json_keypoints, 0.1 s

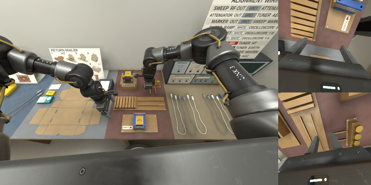R 552 -101 101, 0 0 -100, 100 -8 0, 40. L 404 151 123, -2 -21 -98, -100 8 0, 110. Base. Head -4 54. Camera 123 -6 669, 58 -4 -81, -8 -100 0
{"right": {"points": [551.6, -101.4, 220.7, 522.0, -99.0, 100.6, 581.4, -103.7, 100.7]}, "left": {"points": [405.9, 175.6, 240.1, 339.2, 155.7, 122.7, 468.9, 145.6, 122.8]}, "base": [0.0, 0.0, 0.000], "head": [-0.077, 0.944]}

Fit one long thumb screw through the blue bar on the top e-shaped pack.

{"right": {"points": [608.1, -111.2, 219.9, 579.0, -108.8, 99.8, 638.3, -113.5, 100.0]}, "left": {"points": [405.8, 176.2, 240.2, 339.2, 156.2, 122.8, 468.8, 146.1, 122.9]}}
